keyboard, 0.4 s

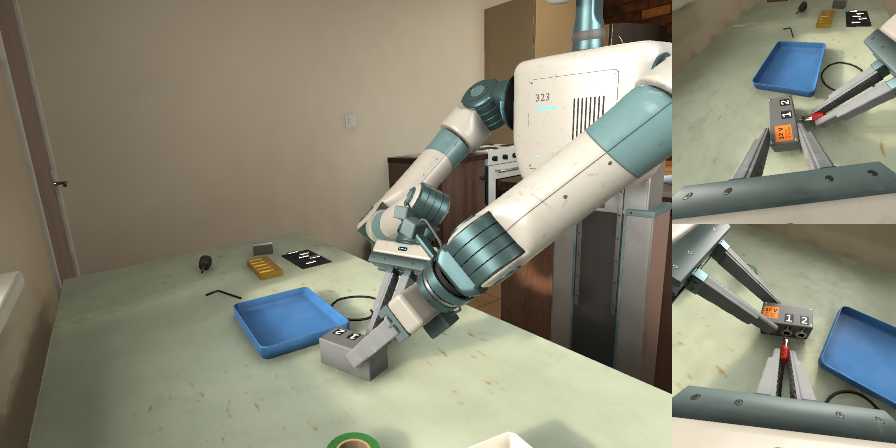R 46 360 685, -44 74 -51, -75 0 66, 16. L 22 341 603, -55 71 45, 64 1 77, 50. Camera 380, -2 23 97, 100 8 0

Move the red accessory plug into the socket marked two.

R> d2 f1 w3 x16 L> d2 w2 x10
